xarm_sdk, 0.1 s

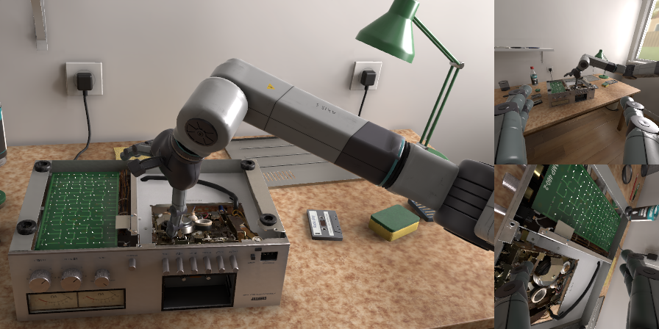R 691 -462 943, 55 -20 -81, 76 -27 59, 126, tips 0 -75 146, 12 74 147, -12 74 147. L 450 101 1172, 31 -94 -11, -95 -31 -3, 126, tips 0 75 145, 12 -74 147, -12 -74 147. Camera 225 164 1436, 38 -79 -49, -87 -48 10
right.set_servo_cartesian([691.5, -462.4, 942.8, 144.1, 0.0, 70.6])
right.set_gripper_position(850)
right.move_thumb(0.0, -74.9, 145.6)
right.move_index(11.5, 73.7, 146.7)
right.move_middle(-11.5, 73.7, 146.7)
left.set_servo_cartesian([450.3, 101.2, 1172.0, -167.0, -83.3, -84.9])
left.set_gripper_position(850)
left.move_thumb(0.0, 75.2, 145.4)
left.move_index(11.5, -74.1, 146.5)
left.move_middle(-11.5, -74.1, 146.5)

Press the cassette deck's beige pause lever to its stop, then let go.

right.set_servo_cartesian([688.8, -464.7, 941.9, 144.1, 0.1, 70.6])
right.move_index(11.5, 73.6, 146.8)
right.move_middle(-11.5, 73.6, 146.8)
left.set_servo_cartesian([450.4, 101.1, 1171.9, -166.8, -83.3, -85.1])
